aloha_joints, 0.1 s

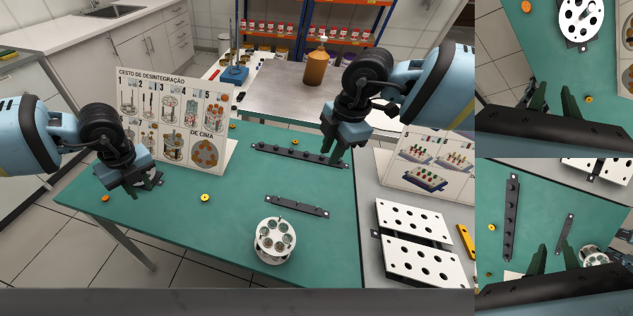R joints 109 45 -96 100 -86 88 -47, 479 -231 190, 0 -1 -100, -98 -20 0, 30. L joints 106 53 -104 113 -93 78 -79, 424 252 113, 0 -1 -100, 66 -75 1, 30. Torso joints 497. Base. Head 0 47. Camera 120 0 561, 68 0 -73, 0 -100 0
[1.845, 0.918, -1.823, 1.964, -1.615, 1.356, -1.380, 0.27, 1.911, 0.777, -1.681, 1.744, -1.494, 1.538, -0.813, 0.27, 0.497, 0.000, 0.000, 0.000, 0.001, 0.821]

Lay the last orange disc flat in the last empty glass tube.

[1.819, 0.998, -1.851, 1.885, -1.630, 1.318, -1.533, 0.27, 1.905, 0.775, -1.684, 1.739, -1.495, 1.535, -0.815, 0.27, 0.498, 0.000, 0.000, 0.000, 0.001, 0.821]
